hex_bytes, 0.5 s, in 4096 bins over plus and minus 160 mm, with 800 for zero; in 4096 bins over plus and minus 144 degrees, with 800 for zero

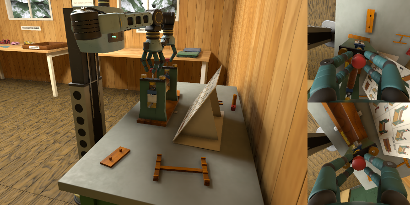R -3 210 982, 0 100 -1, 73 -1 -69, 23, tips 19 -20 131, 19 20 131, -19 20 131, -19 -20 131. L 82 211 1270, 0 100 0, 100 0 -9, 24, tips 19 20 131, 19 -20 131, -19 -20 131, -19 20 131. Base. Camera 481, 0 36 93, 100 -1 0

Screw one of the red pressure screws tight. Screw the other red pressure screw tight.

8028057F98028024B8CB38008008008008008008008008008008008007FB7FE7FF8008014BCC7B800800800800800800800800800800800800800800800
